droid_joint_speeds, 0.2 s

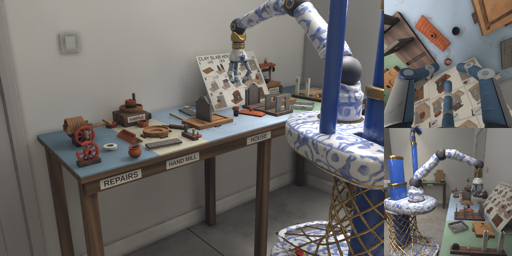R joints -12 39 9 72 -6 69 -27, 587 166 158, -1 0 -100, 67 74 -1, 40, tips 0 -28 147, 24 14 147, -24 14 147. Torso joints 435. Base. Camera -962 900 442, 91 -29 -29, -31 -95 -3

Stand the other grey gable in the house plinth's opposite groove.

[0.18, 0.14, -0.18, -0.26, 0.10, 0.12, 0.31, 0.72, 0.000, 0.000, 0.000, 0.000, 0.000, 0.000, 0.000, 0.000, 0.000, 0.000, 0.000, 0.000, 0.00]
